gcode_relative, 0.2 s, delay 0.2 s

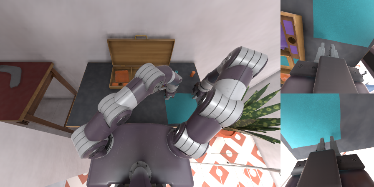R 393 -407 870, 5 2 -100, 100 0 5, 20. L 388 -200 869, 4 -1 -100, -100 0 -4, 20. Base. Head 0 60. Camera 9 -3 1573, 50 0 -87, 0 -100 0

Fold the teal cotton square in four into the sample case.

T1 G91 G1 X-9.0 Y-3.9 Z-3.5 A-0.4 B0.8 C-0.2 S20.1
T2 G91 G1 X-9.6 Y-3.8 Z-2.6 A0.4 B0.3 C0.1 S20.1
